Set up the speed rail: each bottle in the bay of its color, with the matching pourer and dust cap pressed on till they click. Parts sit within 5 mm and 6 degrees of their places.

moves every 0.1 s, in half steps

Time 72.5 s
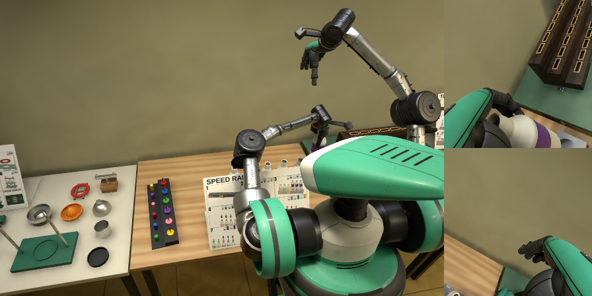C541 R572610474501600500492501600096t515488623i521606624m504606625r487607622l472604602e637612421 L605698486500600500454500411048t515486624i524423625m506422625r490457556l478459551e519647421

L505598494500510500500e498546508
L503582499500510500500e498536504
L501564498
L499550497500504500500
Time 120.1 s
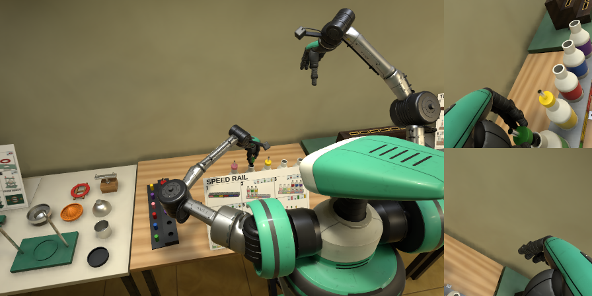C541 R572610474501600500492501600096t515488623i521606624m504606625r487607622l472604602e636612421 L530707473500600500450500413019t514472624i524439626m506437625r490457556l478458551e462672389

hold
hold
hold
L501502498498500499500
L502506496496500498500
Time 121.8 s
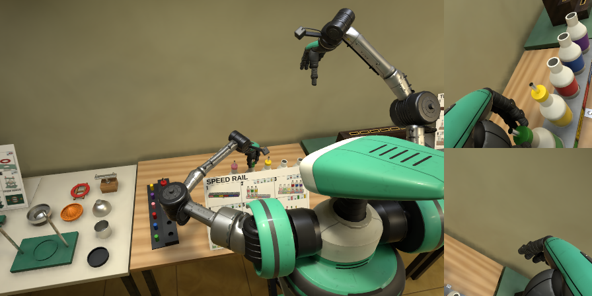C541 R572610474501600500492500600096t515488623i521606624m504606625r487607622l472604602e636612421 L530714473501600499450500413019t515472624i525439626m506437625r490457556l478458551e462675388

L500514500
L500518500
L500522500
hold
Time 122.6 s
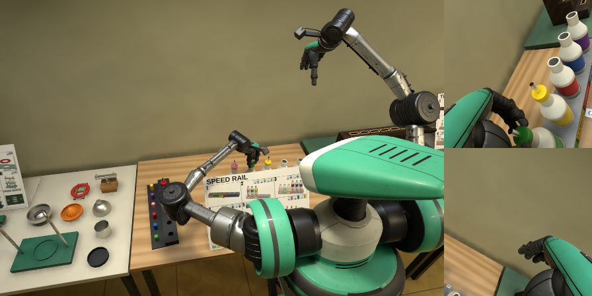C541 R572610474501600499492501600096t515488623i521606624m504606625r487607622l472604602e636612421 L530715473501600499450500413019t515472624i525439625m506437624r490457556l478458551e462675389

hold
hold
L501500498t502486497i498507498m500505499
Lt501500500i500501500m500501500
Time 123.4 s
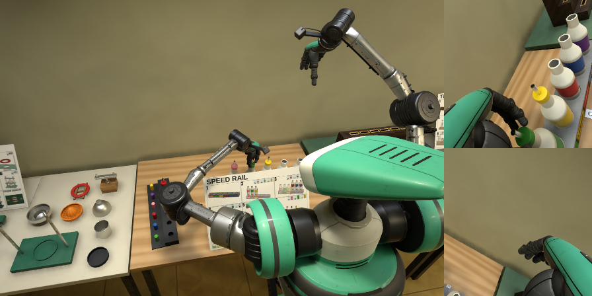C541 R572610474501600500492501600096t515488623i521606624m504606625r487607622l472604602e636612421 L530713473501600499450500413024t515475625i525437626m506435625r490457556l478458551e462674389

L492448498t500507500i500489500m500492500r500502504l500501503
L480438499t500508500i499487500m500490500r500501504
L452444497t500506500r500502507l501502506
L424462494m500496500
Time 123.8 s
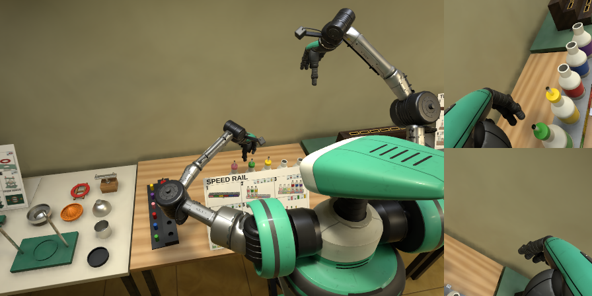C541 R573610474501600500492501600096t515488623i521606624m504606625r487607622l472604602e636612421 L523701472501600499450500413043t515483625i524424626m506425625r490459562l479460556e461671387

L403484492r500500503l500500503
L392504491r500500502l500500502
L389516492r500500502l500500502e472492442
L391522492t500499500e476490447
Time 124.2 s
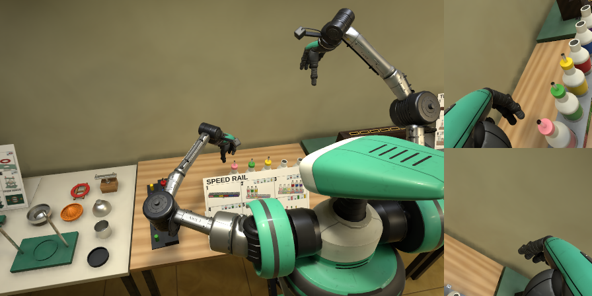C541 R572610474501600500492501600096t515488623i521606624m504606625r487607622l472604602e636612421 L501702469501600499450500413045t515483625i524424626m506424625r490459565l478461559e454669375

L394530492r500500502
L394536492
L393536493
L394538492
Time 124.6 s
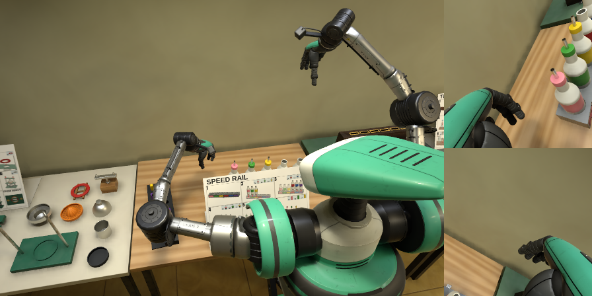C541 R572610474501600500492501600096t515488623i521606624m504606625r487607622l472604602e636612421 L478709467501600499450500414044t515483625i524424626m506424625r490459566l478461559e451669366

L396542491
L398546492502498501500
L400548493
L400550493501500503500
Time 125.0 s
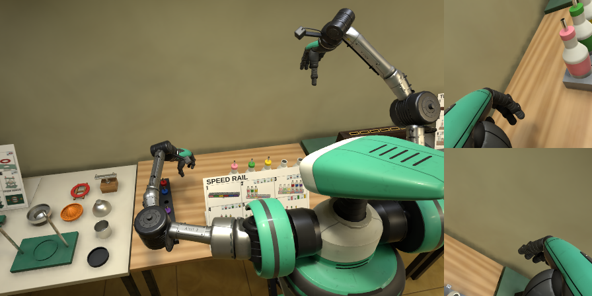C541 R572610474501600500492500600096t515488623i521606624m504606625r487607622l472604602e636612421 L459718465501600499451500413044t515483625i524424626m506424625r490459566l478461559e451670362

L402552494
L404556493
L412558495e509512521
L424558494
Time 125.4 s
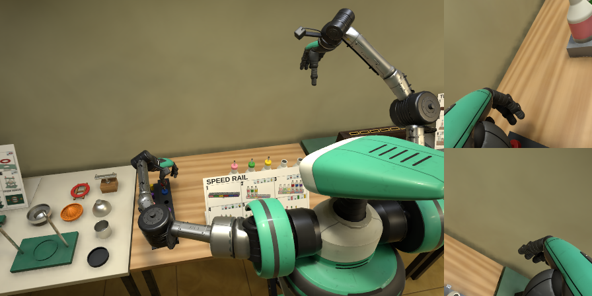C541 R572610474501600500492500600096t515488623i521606624m504606625r487607622l472604602e636612421 L436732463501600499450500413044t515483625i524424626m506424625r490459566l478461559e452673366

L447548497
L471538499
L489522499
hold
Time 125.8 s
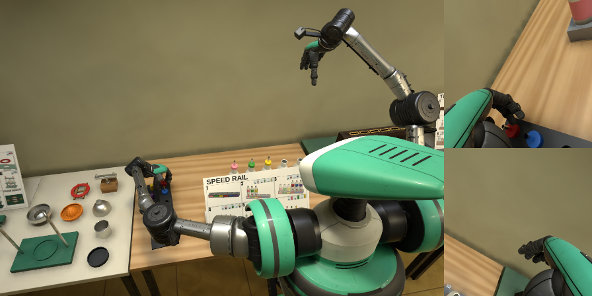C541 R572610474501600500492501600096t515488623i521606624m504606625r487607622l472604602e636612421 L431739462501600499450499413044t515483625i524424626m506424625r490459566l478461559e454676370

hold
L498498499
hold
hold
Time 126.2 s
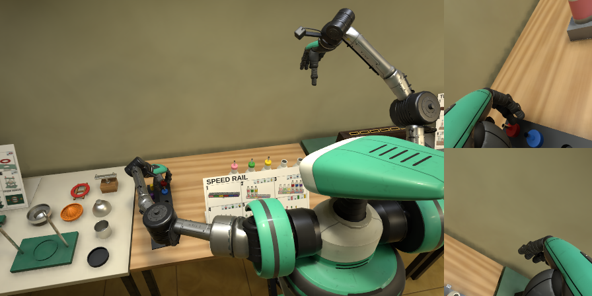C541 R572610474501600500492501600096t515488623i521606624m504606625r487607622l472604602e636612421 L431739462500600499450499413044t515483625i524424626m506424625r490459566l478461559e454676370

L501512503502500501500
L502526505t500497500i499504500m500502500
L502542505503500499500t500495500i499507500m500505500
L501548503t500495500
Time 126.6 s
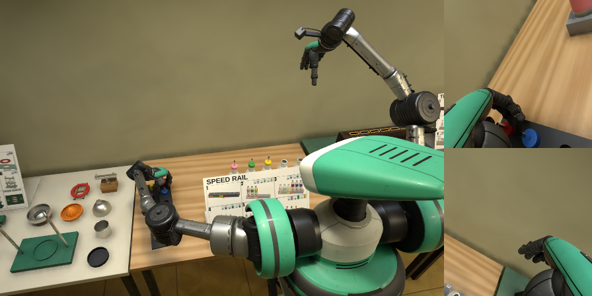C541 R572610474501600500492501600096t515488623i521606624m504606625r487607622l472604602e636612421 L431745463500600501450501413036t515479625i523428626m506427625r490459566l478461559e455679372

L500540500t500495500i500507500m500505500
L500526500t500496500i500507500m500505500
Lt500495500i500507500m500505500
L501502498t500495500i500507499m500505500
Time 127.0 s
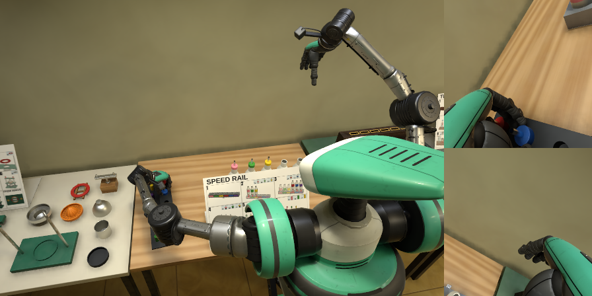C541 R572610474501600500492501600096t515488623i521606624m504606625r487607622l472604602e636612421 L431750463500600501450501413025t515475625i524436626m506433625r490459566l478461559e456681374

Lt500495500i500502499m500505500
L500500500t500500499m500505500
Lt501498499i500502499m501500500
Lt501488497i499507498m500503498r500500499
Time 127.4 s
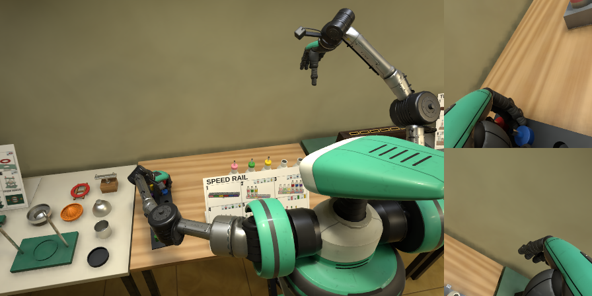C541 R572610474501600500492501600096t515488623i521606624m504606625r487607622l472604602e636612421 L431750463500600501450501413023t515475624i524436625m506436626r490459566l478461559e456681374

Lt502478494i499511497m500507496r500500497l500500497
Lt502475493i498513497m499510496l501500497
L501496498i498513496r500500497
L500482500t503477492m499510496r500500497l501499498
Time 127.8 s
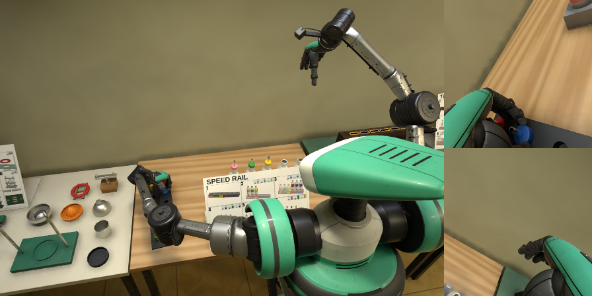C541 R572610474501600500492501600096t515488623i521606624m504606625r487607622l472604602e636612421 L431750463500600501450501413020t514471624i525437626m506436625r490459563l479460556e456681373

L502464501t504477492i497514495m500511496l500500498
L507438499t504476492r500500497l500500498
L518418500m500511495r500500497l500500498
L539412503t504475491l500499498
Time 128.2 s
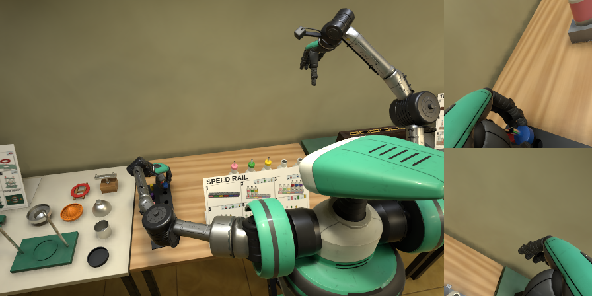C541 R572610474501600499492501600096t515488623i521606624m504606625r487607622l472604602e636612421 L433736463500600501450501413020t514472624i524437626m506437625r490459559l479460554e454677369

L563416506r500499497l500499498
L580428511498500499500e489470478
L589438515
L596448519i498515495r499499499l500499499
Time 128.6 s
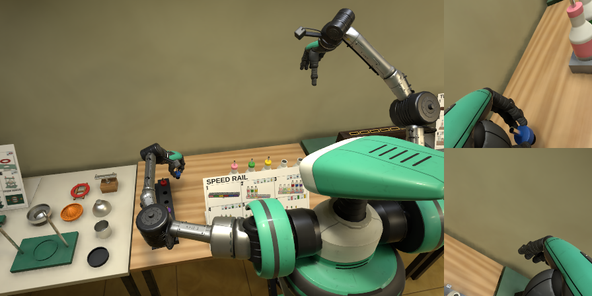C541 R572610474501600499492501600096t515488623i521606624m504606625r487607622l472604602e636612421 L450721466500600501450500413020t515472624i524437626m506437625r490459557l478459552e451671365

L601456519
L602460522
L602464524
L604470525
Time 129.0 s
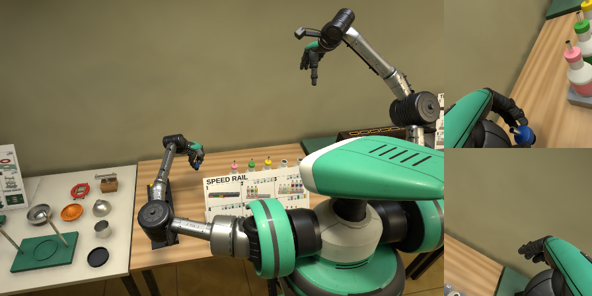C541 R572610474501600500492501600096t515488623i521606624m504606625r487607622l472604602e636612421 L472713472500600501450500413019t515471624i525438626m506437625r490458557l478458551e452670368

L604474525e514498539
L604476525e517496545
L605476528
L606480526
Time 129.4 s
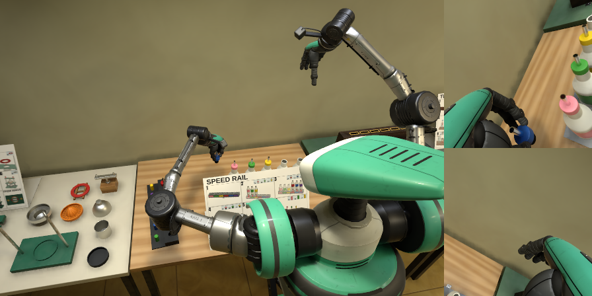C541 R572610474501600500492501600096t515488623i521606624m504606625r487607622l472604602e636612421 L491709478500600500450500413019t515471624i525438626m506437625r490458557l478458551e455670377

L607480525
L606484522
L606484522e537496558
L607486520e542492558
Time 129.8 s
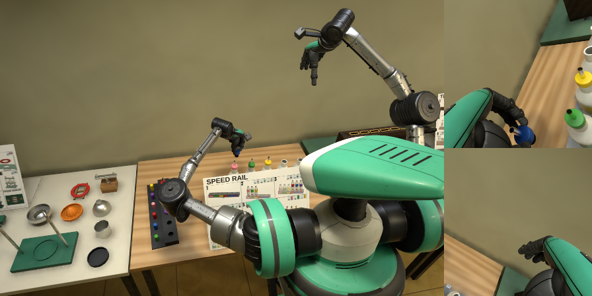C541 R572610474501600500492501600096t515488623i521606624m504606625r487607622l472604602e636612421 L517705484500600500450500413019t515471624i525438626m506437625r490458557l478458551e462671389

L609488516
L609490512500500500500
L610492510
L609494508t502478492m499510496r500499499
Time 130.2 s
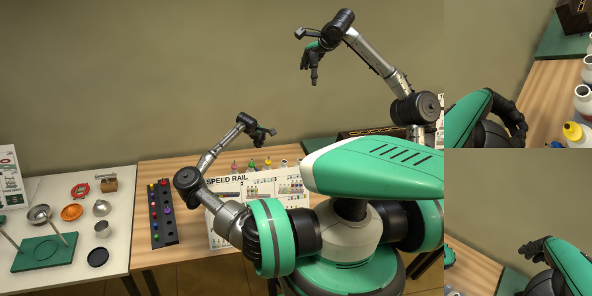C541 R572610474501600500492501600096t515488623i521606624m504606625r487607622l472604602e636612421 L540703487500600500450500413000t516454619i523447623m506446620r490458557l478458551e472670402

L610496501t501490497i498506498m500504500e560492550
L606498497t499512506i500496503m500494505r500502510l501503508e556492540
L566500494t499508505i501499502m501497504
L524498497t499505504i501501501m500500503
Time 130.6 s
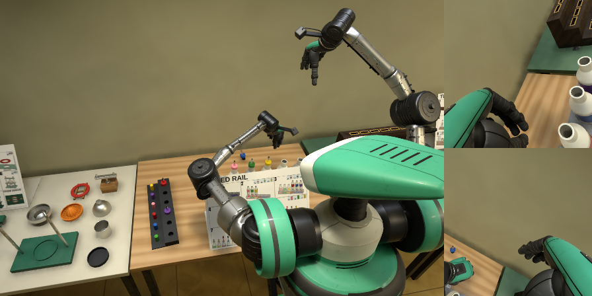C541 R573610474501600499492501600096t515488623i521606624m504606625r487607622l472604602e636612421 L557703488500600500450500413002t515461623i523444625m506443624r490460564l479461557e483669410

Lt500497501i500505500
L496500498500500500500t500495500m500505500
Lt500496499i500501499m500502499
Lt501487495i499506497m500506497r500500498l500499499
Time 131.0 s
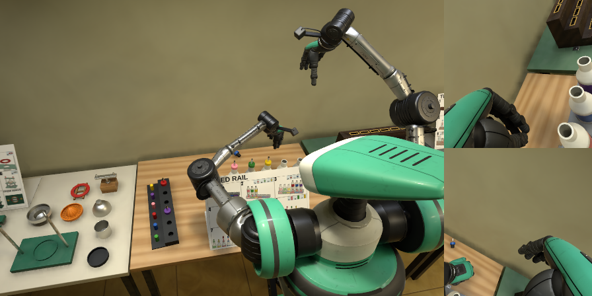C541 R572610474501600500492501600096t515488623i521606624m504606625r487607622l472604602e636612421 L557703488500600500450500413000t515458624i524448625m506447625r490460566l479461559e483669410

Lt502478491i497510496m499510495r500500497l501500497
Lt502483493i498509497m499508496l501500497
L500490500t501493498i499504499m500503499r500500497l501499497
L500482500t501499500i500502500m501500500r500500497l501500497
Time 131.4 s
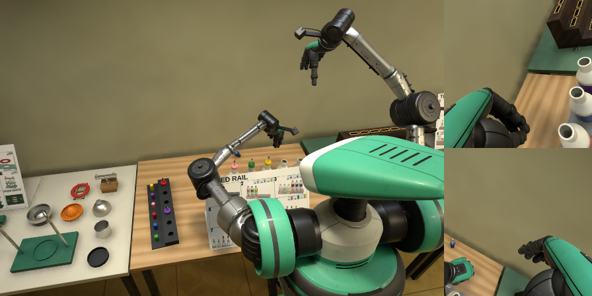C541 R572610474501600500492501600096t515488623i521606624m504606625r487607622l472604602e636612421 L558701488500600500450500413000t515455624i524449625m506448624r490460562l479460556e483669410

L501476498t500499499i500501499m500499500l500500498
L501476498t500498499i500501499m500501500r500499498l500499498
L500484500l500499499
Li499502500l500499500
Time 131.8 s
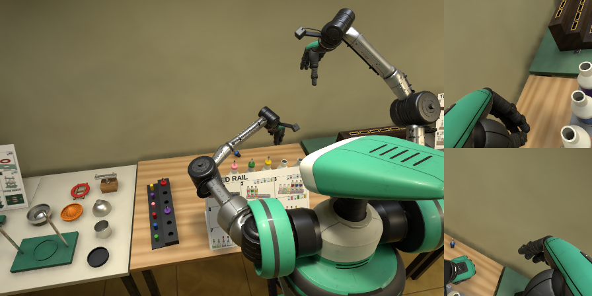C541 R572610474501600500492501600096t515488623i521606624m504606625r487607622l472604602e636612421 L558698487500600500450500413000t515456624i524448625m506448625r490459560l479460554e484667411

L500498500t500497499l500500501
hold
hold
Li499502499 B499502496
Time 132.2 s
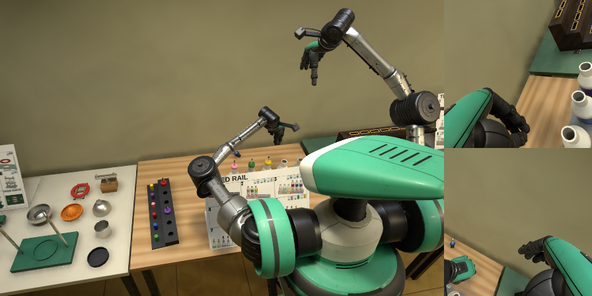C541 R572610474501600500492501600096t515488623i521606624m504606625r487607622l472604602e636612421 L558698488500600500450500413000t515457624i524448626m506448625r490459560l478460554e484667411

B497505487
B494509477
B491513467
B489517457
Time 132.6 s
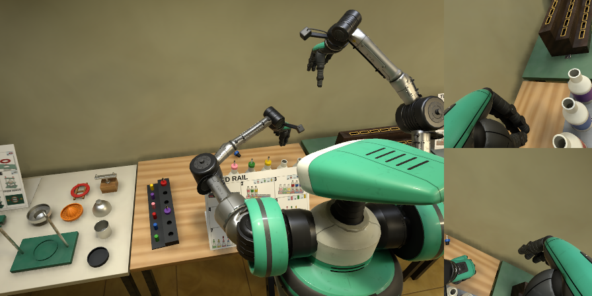C541 R579610471501600499500501600096t515488623i521606624m504606625r487607622l472604602e638612414 L565698485500600500444500417000t515457624i523448625m506448625r490459560l478460554e485667414

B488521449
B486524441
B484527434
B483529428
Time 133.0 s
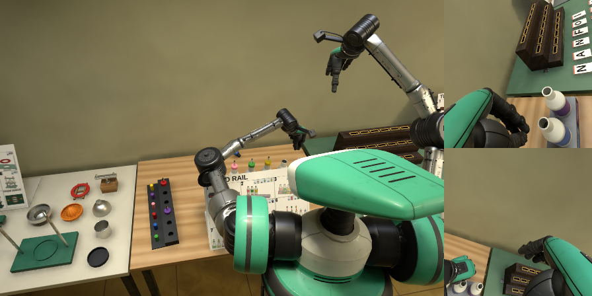C541 R591610461501600499518501598096t515488623i521606624m504606625r487607622l472604602e639612396 L580698478500600500430500429000t515457624i523448625m506448625r490459560l478460554e488667421

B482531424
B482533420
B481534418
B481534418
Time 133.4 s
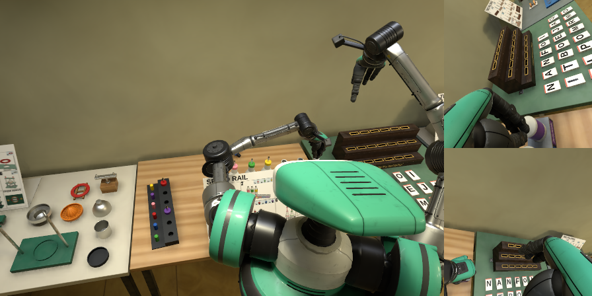C541 R604610445500600499541501591096t515488623i521606624m504606625r487607622l472604602e635612371 L597698464500600500415500447000t515457624i523448625m506448625r490459560l478460554e495667431

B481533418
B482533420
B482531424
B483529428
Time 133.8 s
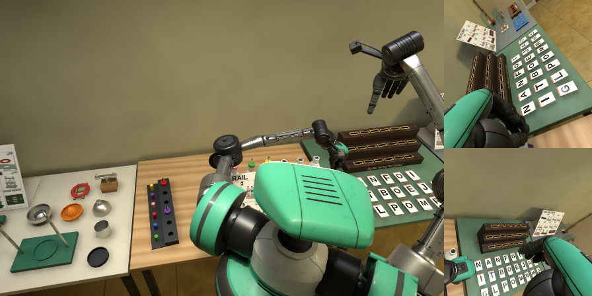C541 R613610428500600499561500579096t515488623i521606624m504606625r487607622l472604602e626612348 L611697448500600500405500468000t515457624i523448625m506448625r490459560l478460554e503667439

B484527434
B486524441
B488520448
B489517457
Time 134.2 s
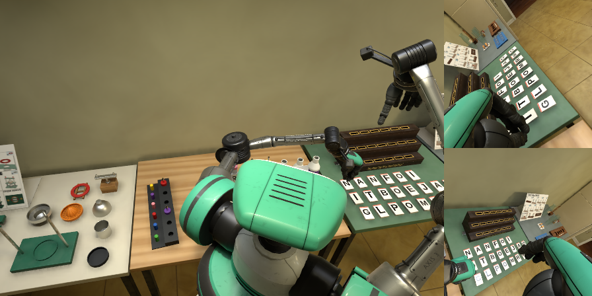C541 R616610414500600499573500568096t515488623i521606624m504606625r487607622l472604602e616612332 L618697434500600500401500485000t515457624i523448625m506448625r490459560l478460554e511667443

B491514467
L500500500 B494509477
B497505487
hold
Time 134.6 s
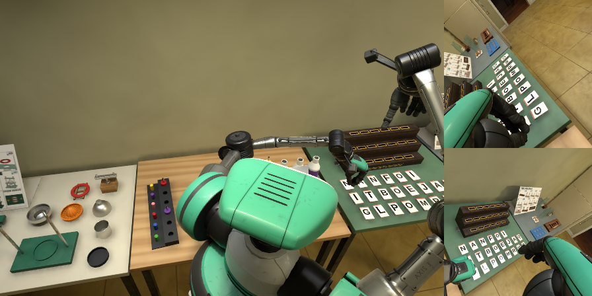C541 R617610409500600499577500564096t515488623i521606624m504606625r487607622l472604602e611612326 L619697429500600500400500491000t515457624i523448625m506448625r490459560l478460554e514667445

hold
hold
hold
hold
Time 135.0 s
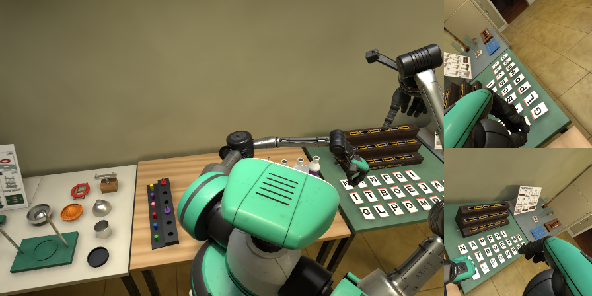C541 R618610409500600499577501564096t515488623i521606624m504606625r487607622l472604602e611612326 L620698429500600500400500491000t515457624i523448625m506448625r490459560l478460554e514667445

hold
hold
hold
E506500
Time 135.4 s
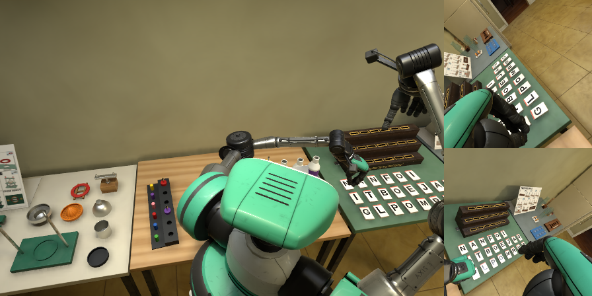C541 R617610409500600499577501564096t515488623i521606624m504606625r487607622l472604602e611612326 L620698429500600500400500491000t515457624i523448625m506448625r490459560l478460554e514667445

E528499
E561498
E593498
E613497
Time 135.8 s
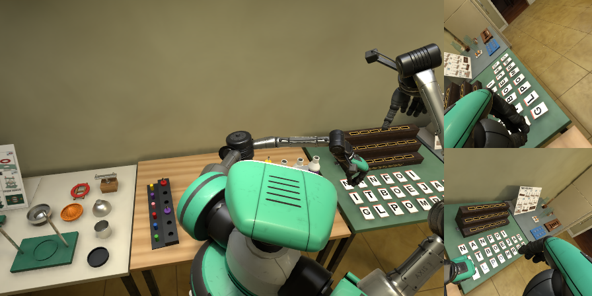C541 R617610409500600499577501564096t515488623i521606624m504606625r487607622l472604602e611612326 L620698429500600500400500491000t515457624i523448625m506448625r490459560l478460554e514667445

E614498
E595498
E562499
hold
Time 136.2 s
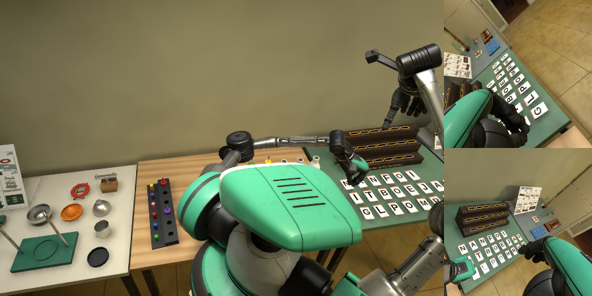C541 R617610409500600499577501564096t515488623i521606624m504606625r487607622l472604602e611612326 L620698429500600500400500491000t515457624i523448625m506448625r490459560l478460554e514667445

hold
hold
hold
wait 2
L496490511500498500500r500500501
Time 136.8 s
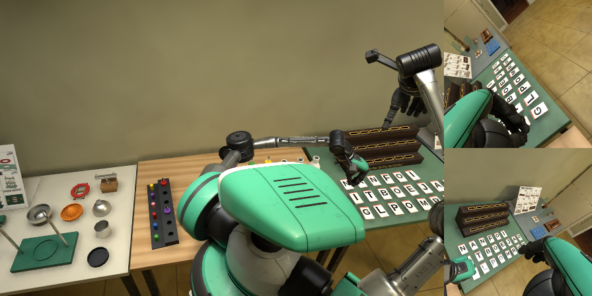C541 R617610409500600499577501564096t515488623i521606624m504606625r487607622l472604602e611612326 L620698429500600500400500491000t515457624i523448625m506448625r490459560l478460554e514667445

L490480529t500503500i500496500m500496500r500500502l501500501
L481482555500494498500t500517501i502486501m500484501l501501503
L470494578501490496500t501523501i502475501m500479501r500500502l500501504
L459504594503486496500t500524500i500478500m500481500r500500502l500501504
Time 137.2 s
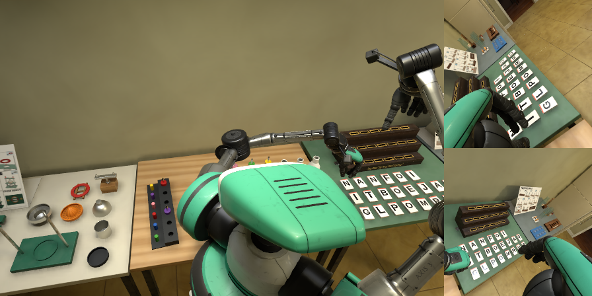C541 R618610409500600499577501564096t515488623i521606624m504606625r487607622l472604602e611612326 L616695439501600500401501486020t515470625i525435626m506434626r490459562l479460557e509667447

L450510598503486496500m500487499r500500502l500500502
L445518595503488496500r500500502e436506516
L441520590501488496500m500497500r500500502e432504513
L436522587501486496500
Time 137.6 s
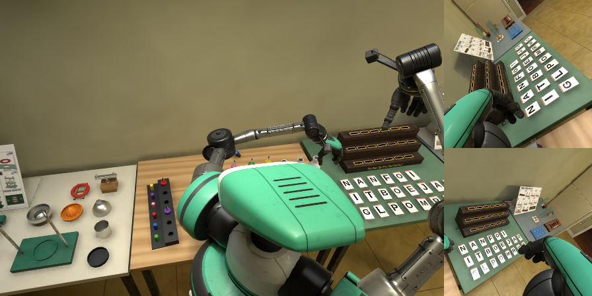C541 R617610409500600499577501564096t515488623i521606624m504606625r487607622l472604602e611612326 L606698457504600502403504478047t515484624i524422626m506422625r490459564l479461559e495668450

L430524584502486498500r500501501
L427526579502486498500
L424528577501486496500
L422528574501488496500
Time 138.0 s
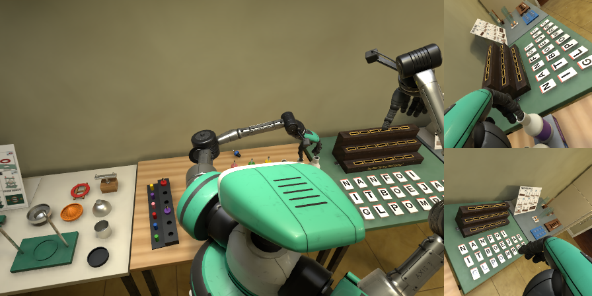C541 R617610409500600499577501564096t515488623i521606624m504606625r487607622l472604602e611612326 L588704476506600504406507467048t515485624i524422626m506422625r490460566l479461559e480671450

L421528572503488496500
L417530569503486496500
L415532567503486496500e431494486
L416532565502486498500e440488486
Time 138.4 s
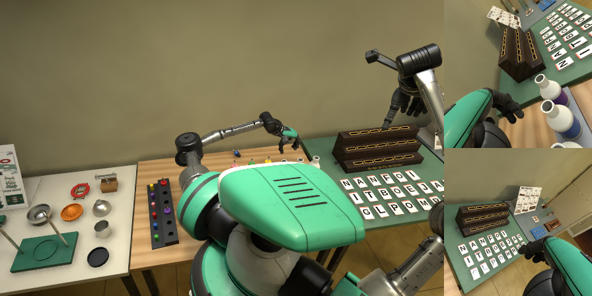C541 R617610409500600499577501564096t515488623i521606624m504606625r487607622l472604602e611612326 L570710491508599507410510458048t515485624i524422626m506422625r490460566l479461559e466671447

L416534563500486498500
L416534563501486496500
L414534565503486496500
L414536563503488496500
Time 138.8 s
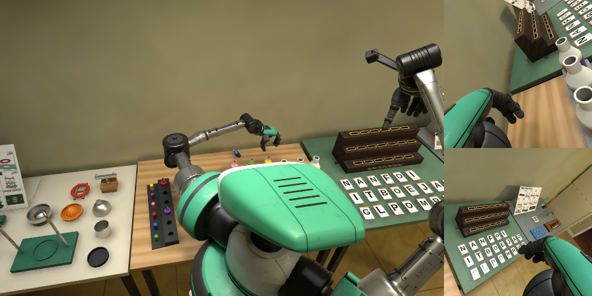C541 R617610409500600499577501564096t515488623i521606624m504606625r487607622l472604602e611612326 L554717503509599508414512451048t515485624i524422626m506422625r490460566l479461559e455669444

L416538563503488496500
L418538563501486496500
L418540563501486496500
L420542566502486498500
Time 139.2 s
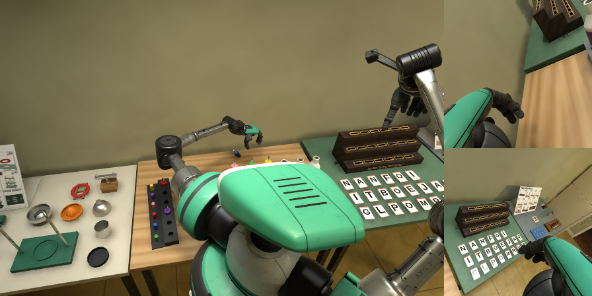C541 R617610409500600499577501564096t515488623i521606624m504606625r487607622l472604602e611612326 L534726517512599511420516442048t515485624i524422626m506422625r490460566l479461559e449669441

L424544567502486498500
L430546564503486496500
L440548557503486496500
L457542541503490496500
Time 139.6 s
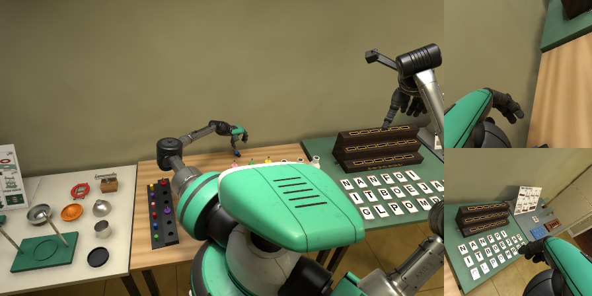C541 R617610409500600499577500564096t515488623i521606624m504606625r487607622l472604602e611612326 L520735529512598513426518435048t515485624i524422626m506422625r490460566l479461559e450672441

L475532524502492498500
L490518510
hold
hold
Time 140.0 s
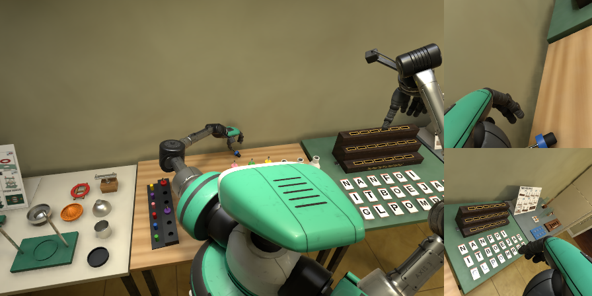C541 R617610409500600499577501564096t515488623i521606624m504606625r487607622l472604602e611612326 L515741534513598514429519432048t515485624i524422626m506422625r490460566l479461559e452674441

hold
L502510498
L504522499500498500500
L504526499500496500500
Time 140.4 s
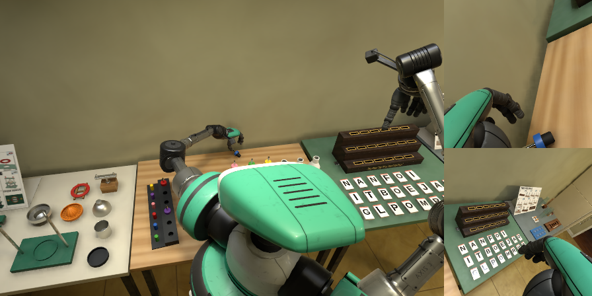C541 R617610409500600499577500564096t515488623i521606624m504606625r487607622l472604602e611612326 L515743533513598514430519432048t515485624i524422626m506422625r490460566l479461559e452675441

L504524501502496500500
L502524502e509504504
L502524502500498500500
L504530503
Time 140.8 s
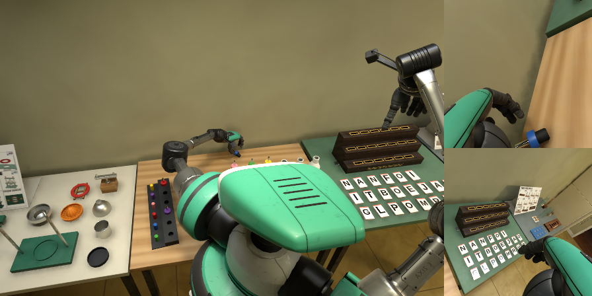C541 R617610409500600499577501564096t515488623i521606624m504606625r487607622l472604602e611612326 L516748534512598515431519430048t515485624i524422626m506422625r490460566l479461559e454676442

L505538505
L503534505
L504526503
L502512500
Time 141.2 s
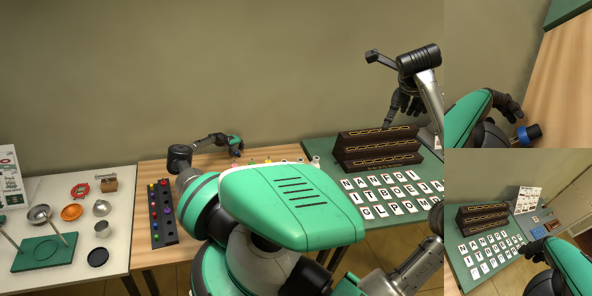C541 R617610409500600499577501564096t515488623i521606624m504606625r487607622l472604602e611612326 L516755535512598515431519430048t515485624i524422626m506422625r490460566l479461559e458681443

L500504500
hold
Lt500497500i500503500m500503500
Lt500495500i500506500m500505500
Lm500505500
